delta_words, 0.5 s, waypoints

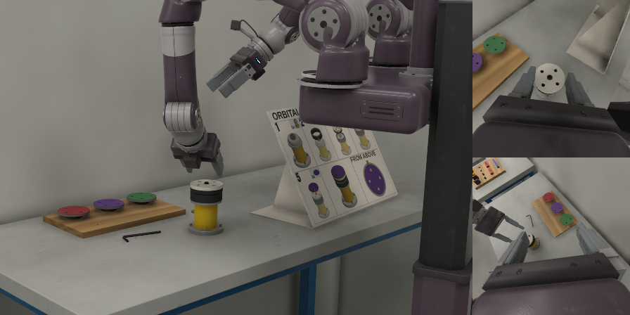R -36 249 1918, -72 65 -24, -32 0 95, 94. L -61 407 1741, 19 64 74, 97 1 -26, 60. Base. Camera 1423, 1 22 98, 100 -3 0

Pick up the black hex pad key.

R near 1 tipaway 0 L left 6 up 13 near 23 tipaway 0 B500500500
